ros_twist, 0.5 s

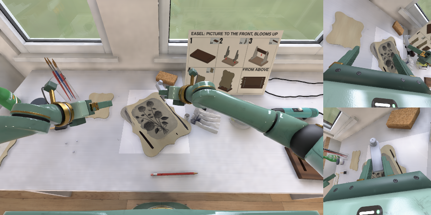R 569 -15 109, 57 58 -58, 31 -81 -50, 28. L 465 237 152, 67 -34 -66, -8 -92 39, 97. Base. Head 0 54. Camera 147 0 583, 59 0 -81, 0 -100 0

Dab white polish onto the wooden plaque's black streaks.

right_twist: {linear: {x: -0.020, y: 0.003, z: 0.012}, angular: {x: 0.31, y: 0.22, z: -0.22}}
right_gripper: {position: 0.000}
left_twist: {linear: {x: 0.003, y: -0.064, z: 0.006}, angular: {x: -0.42, y: 0.18, z: 0.18}}
left_gripper: {position: 0.087}
cmd_vel: {linear: {x: 0.000, y: 0.000}, angular: {z: 0.000}}
head: {pan: 0.00, tilt: 0.00}
